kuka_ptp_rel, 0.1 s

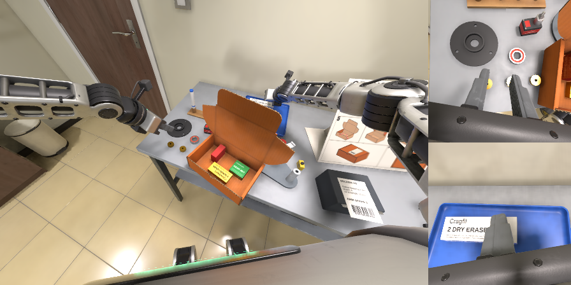R joints 77 38 -107 52 50 -29 65, 696 -389 58, 71 -20 -67, -27 -96 0, 0. L joints 104 43 -124 109 73 -32 30, 496 108 130, 41 -40 -82, -73 -69 -3, 30. Torso joints 426. Base. Head -8 52. Camera 115 -10 492, 61 -9 -78, -14 -99 0

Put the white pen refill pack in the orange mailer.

R: PTP_REL {A1 -0.06, A2 0.08, A3 0.04, A4 0.21, A5 -0.31, A6 -0.07, A7 0.29}
